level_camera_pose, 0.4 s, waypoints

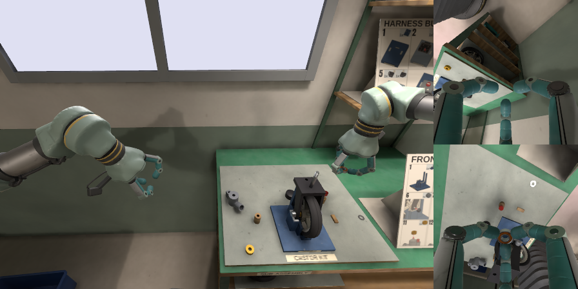R 403 418 422, 0 100 1, -8 1 -100, 21, tips 0 -20 132, 16 8 132, -16 9 132. L -192 410 364, 29 92 25, -94 23 27, 28, tips 0 22 133, 19 -11 133, -19 -11 132. Base. Camera 613, 0 60 80, 100 0 0
R601605355500600501492501400021t500500500i500500500m500500500 L452603341529592525406523527028t500500500i500500500m500500500 B500500500

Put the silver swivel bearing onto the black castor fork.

R579586349500600500511500401007t500503499i496498498m504498498
